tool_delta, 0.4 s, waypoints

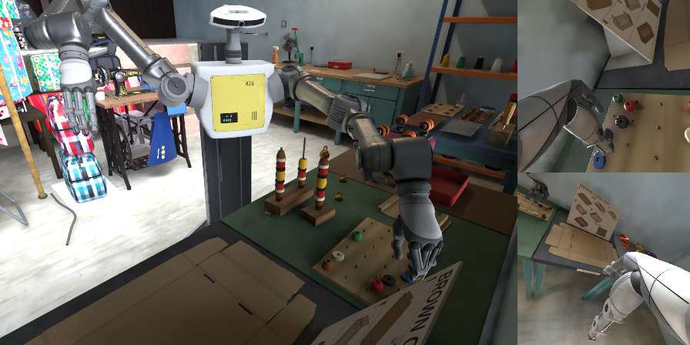R -411 227 731, 0 100 0, 34 0 -94, 104, tips 9 -10 133, 25 112 135, 7 113 135, -11 113 131. L 308 451 477, 0 100 0, -3 0 100, 21, tips 15 -25 122, 17 -76 124, 7 -47 80, -10 -43 71. Base. Camera 1305, 1 44 90, 100 -1 0

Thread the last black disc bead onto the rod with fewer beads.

R500500500t500500500 L518503521502500500499t500500500i500500500m500500500r500500500 B500500500
